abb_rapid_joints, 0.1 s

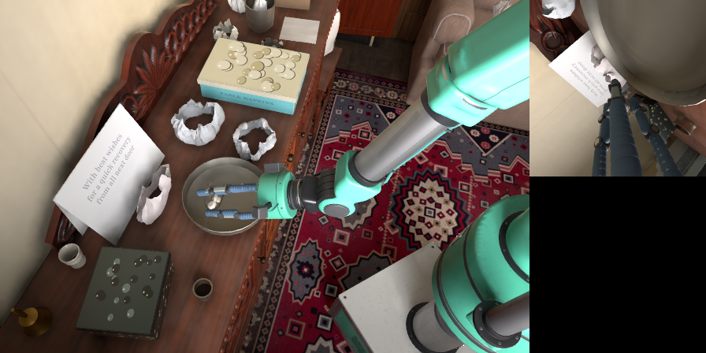R joints -53 1 53 106 1 -48 84, 485 596 97, 57 74 -37, -15 -35 -93, 49. Torso joints 152. Camera 44 699 871, 47 -26 -84, -47 -88 1
MoveAbsJ [-52.8,0.9,53.0,105.6,0.6,-48.0,84.2], vmax, fine, tool0;
g_MoveTo 49.4;
Set_torso [152.4];

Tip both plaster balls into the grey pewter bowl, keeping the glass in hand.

MoveAbsJ [-52.6,1.5,52.8,105.1,0.2,-46.9,94.1], vmax, fine, tool0;
g_MoveTo 39.3;
